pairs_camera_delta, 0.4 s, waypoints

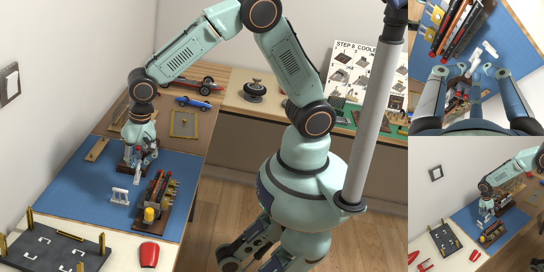R -197 80 1187, -15 84 52, -99 -12 -8, 6, tips 0 -19 147, 6 4 145, -6 4 145. Base. Camera 851, 14 -84 -52

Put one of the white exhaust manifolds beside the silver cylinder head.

position x=+33 y=+3 z=+10 rotation rx=-1.2 ry=+8.9 rz=+5.1 grip=-6 thumb thumb_x=+0 thumb_y=+12 thumb_z=-5 index index_x=-12 index_y=-8 index_z=-8 middle middle_x=+11 middle_y=-8 middle_z=-8 | base forward=+0 left=+0 turn_left=+0.0
